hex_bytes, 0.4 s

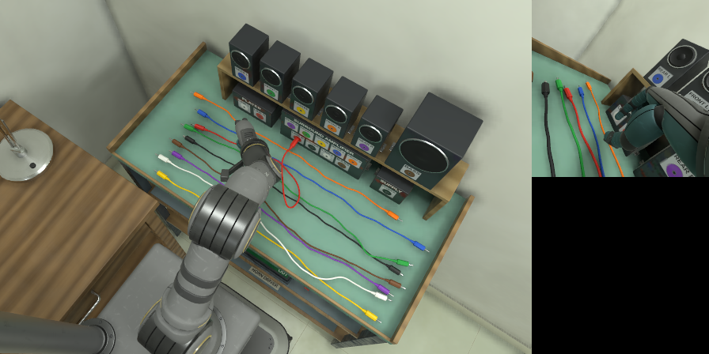R -61 983 517, -16 92 35, -16 -38 91, 13, tips 13 21 104, 13 58 106, 6 37 62. Base. Camera 1062, 0 92 38, 100 0 0

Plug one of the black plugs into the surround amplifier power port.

9FD86D8CE7DBA01B15D3C800800800800800800800800800800800800
